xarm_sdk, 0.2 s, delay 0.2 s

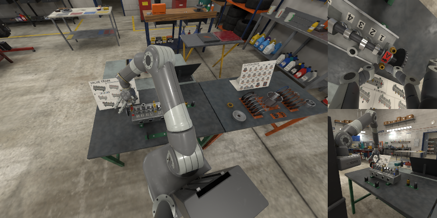R 653 123 206, -1 8 -100, -24 97 8, 15, tips 0 -21 176, 30 122 160, 0 18 178, -30 124 157. Base. Head -26 55. Camera 6 124 960, 52 -25 -82, -44 -90 0
arm.set_servo_cartesian([652.6, 122.9, 206.0, 175.6, 0.3, -166.2])
arm.set_gripper_position(85)
arm.move_thumb(0.0, -20.8, 176.0)
arm.move_index(30.3, 121.9, 159.6)
arm.move_middle(0.0, 17.7, 177.9)
arm.move_ring(-30.3, 124.0, 157.1)
base.move(0.0, 0.0, 0.0)
head.move(-26.3, 54.8)

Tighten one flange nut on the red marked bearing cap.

arm.set_servo_cartesian([652.1, 123.5, 204.3, 178.4, 0.1, -122.2])
arm.set_gripper_position(0)
arm.move_thumb(0.0, -15.8, 174.8)
arm.move_index(30.3, 123.6, 157.8)
arm.move_middle(0.0, 11.5, 176.3)
arm.move_ring(-30.3, 122.6, 158.5)
head.move(-26.2, 54.9)
